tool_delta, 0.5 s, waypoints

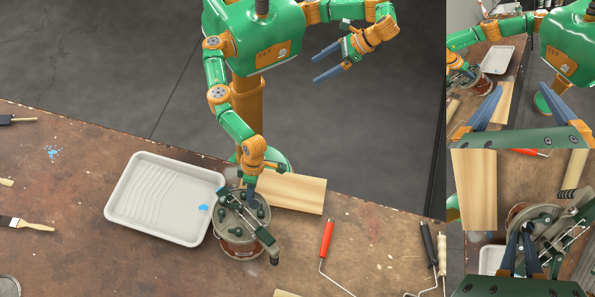R -10 1278 597, -7 98 -18, -24 -19 -95, 13. L 203 1071 910, -74 67 -1, 6 9 99, 80. Camera 1492, -6 85 51, 100 7 0

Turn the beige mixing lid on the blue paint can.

R499501499500500494514 L500496501500500500500
